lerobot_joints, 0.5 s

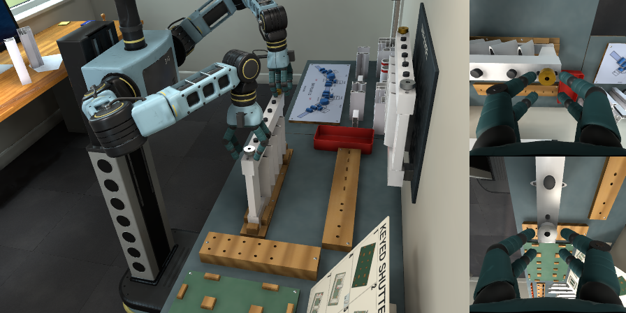R joints 110 53 -95 108 -78 100 -128, 444 -221 256, 0 -8 -100, 100 6 0, 37, tips 19 -26 131, 19 27 131, -19 26 131, -19 -26 131. L joints 126 40 -114 107 -68 81 151, 456 142 255, 8 0 -100, -2 100 0, 33, tips 19 24 131, 19 -25 131, -19 -24 131, -19 24 131. Torso joints 655. Base. Camera 733 -1052 834, -30 77 -56, 95 30 -10
{"right_j1.pos": 110.5, "right_j2.pos": 52.6, "right_j3.pos": -95.3, "right_j4.pos": 107.9, "right_j5.pos": -77.7, "right_j6.pos": 100.2, "right_j7.pos": -128.3, "right_grip.pos": 33, "right_thumb_x.pos": 18.6, "right_thumb_y.pos": -26.2, "right_thumb_z.pos": 130.7, "right_index_x.pos": 18.6, "right_index_y.pos": 27.0, "right_index_z.pos": 131.0, "right_middle_x.pos": -18.6, "right_middle_y.pos": 26.2, "right_middle_z.pos": 130.6, "right_ring_x.pos": -18.6, "right_ring_y.pos": -26.4, "right_ring_z.pos": 130.9, "left_j1.pos": 126.4, "left_j2.pos": 39.9, "left_j3.pos": -113.8, "left_j4.pos": 106.8, "left_j5.pos": -67.8, "left_j6.pos": 81.1, "left_j7.pos": 151.2, "left_grip.pos": 29, "left_thumb_x.pos": 19.0, "left_thumb_y.pos": 24.1, "left_thumb_z.pos": 131.4, "left_index_x.pos": 18.6, "left_index_y.pos": -24.7, "left_index_z.pos": 131.1, "left_middle_x.pos": -18.6, "left_middle_y.pos": -23.9, "left_middle_z.pos": 130.9, "left_ring_x.pos": -18.6, "left_ring_y.pos": 24.1, "left_ring_z.pos": 131.0, "t1.pos": 654.8, "forward.pos": 0.0, "left.pos": 0.0, "turn_left.pos": 0.0}

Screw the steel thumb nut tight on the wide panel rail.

{"right_j1.pos": 107.9, "right_j2.pos": 52.6, "right_j3.pos": -92.1, "right_j4.pos": 107.9, "right_j5.pos": -80.6, "right_j6.pos": 99.5, "right_j7.pos": -164.4, "right_grip.pos": 33, "right_thumb_x.pos": 18.6, "right_thumb_y.pos": -26.1, "right_thumb_z.pos": 130.8, "right_index_x.pos": 18.6, "right_index_y.pos": 26.8, "right_index_z.pos": 131.0, "right_middle_x.pos": -18.6, "right_middle_y.pos": 26.4, "right_middle_z.pos": 130.6, "right_ring_x.pos": -18.6, "right_ring_y.pos": -26.1, "right_ring_z.pos": 131.0, "left_j1.pos": 127.3, "left_j2.pos": 39.2, "left_j3.pos": -115.0, "left_j4.pos": 106.5, "left_j5.pos": -67.4, "left_j6.pos": 81.5, "left_j7.pos": 163.0, "left_grip.pos": 29, "left_thumb_x.pos": 19.0, "left_thumb_y.pos": 24.0, "left_thumb_z.pos": 131.4, "left_index_x.pos": 18.6, "left_index_y.pos": -24.6, "left_index_z.pos": 131.2, "left_middle_x.pos": -18.6, "left_middle_y.pos": -24.2, "left_middle_z.pos": 131.0, "left_ring_x.pos": -18.6, "left_ring_y.pos": 23.6, "left_ring_z.pos": 130.3, "t1.pos": 654.8, "forward.pos": 0.1, "left.pos": 0.0, "turn_left.pos": 0.0}
